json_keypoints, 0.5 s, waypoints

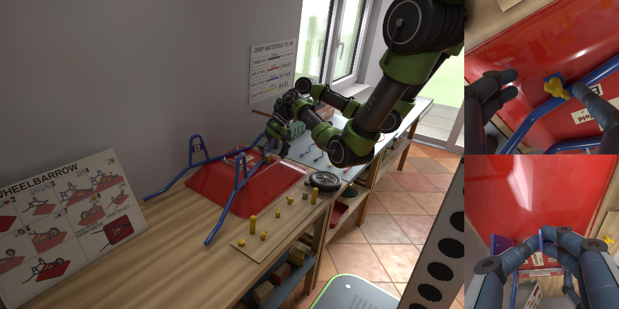R 605 -88 176, 0 37 -93, -100 0 0, 0, tips 0 -7 144, 12 7 146, -12 7 146. L 527 40 135, 0 -1 -100, 52 85 0, 64, tips 0 46 145, 12 -36 147, -12 -36 147. Base. Camera -59 967 730, 58 -66 -48, -75 -66 1
{"right": {"points": [605.3, -132.3, 287.0, 615.0, -87.7, 175.6, 595.0, -87.7, 175.7], "thumb": [0.0, -7.0, 144.4], "index": [11.5, 6.5, 145.6], "middle": [-11.5, 6.6, 145.6]}, "left": {"points": [527.1, 40.4, 254.6, 549.1, 75.8, 134.4, 505.3, 3.6, 134.8], "thumb": [0.0, 45.9, 145.1], "index": [11.5, -35.5, 146.8], "middle": [-11.5, -35.6, 146.6]}, "base": [0.0, 0.0, 0.000]}

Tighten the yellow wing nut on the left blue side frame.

{"right": {"points": [605.4, -132.3, 287.7, 615.2, -87.6, 176.3, 595.1, -87.7, 176.3], "thumb": [0.0, 19.3, 129.0], "index": [11.5, -17.1, 131.7], "middle": [-11.5, -19.1, 129.7]}, "left": {"points": [542.1, 49.9, 254.5, 544.9, 87.7, 134.5, 539.0, 12.3, 134.5], "thumb": [0.0, 44.9, 145.2], "index": [11.5, -24.6, 146.9], "middle": [-11.5, -25.2, 146.7]}, "base": [0.0, 0.2, 0.000]}
